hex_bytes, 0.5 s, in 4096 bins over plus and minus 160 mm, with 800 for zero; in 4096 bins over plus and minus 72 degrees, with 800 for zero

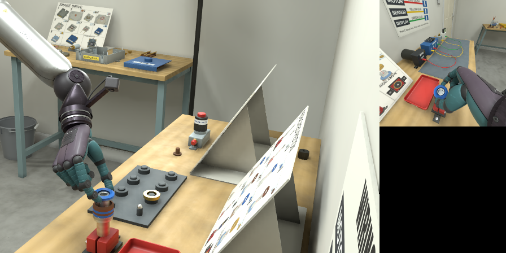R -134 404 724, 54 82 -17, -29 -1 -96, 21, tips 15 21 124, 15 70 125, 7 45 63, -10 43 56, -22 42 51. Base. Camera 536, 3 34 94, 100 -8 0

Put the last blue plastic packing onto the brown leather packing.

78E7F689F800800800EE4800800800800800800800800800800800800800800800800800800
